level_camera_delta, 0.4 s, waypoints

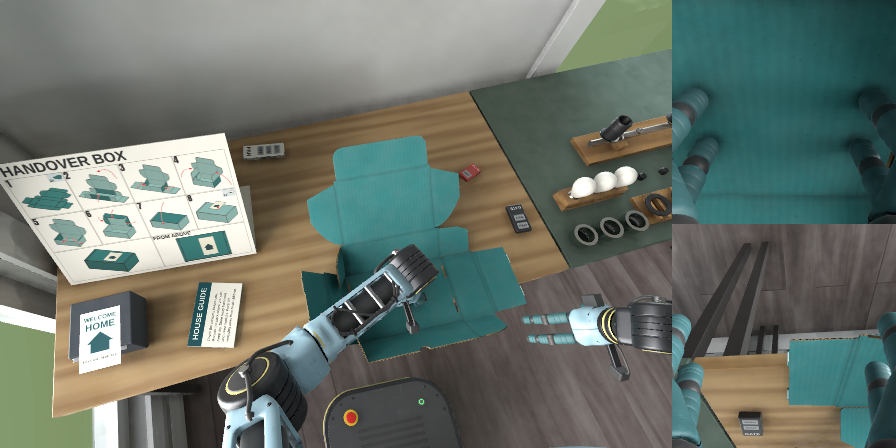R 471 746 132, -4 98 21, -98 1 -21, 112, tips 19 -66 131, 19 66 131, -19 66 131, -19 -66 131. L 140 812 191, 0 100 0, -98 0 -21, 93, tips 19 55 131, 19 -55 131, -19 -55 131, -19 55 131. Base. Camera 1607, 2 91 42, 100 -2 0

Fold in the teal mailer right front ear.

R468548467524500506500t500500500i500500500m500500500r500500500 L498512499500500500501t500498501i500499500m500498501r500498501 B500500500
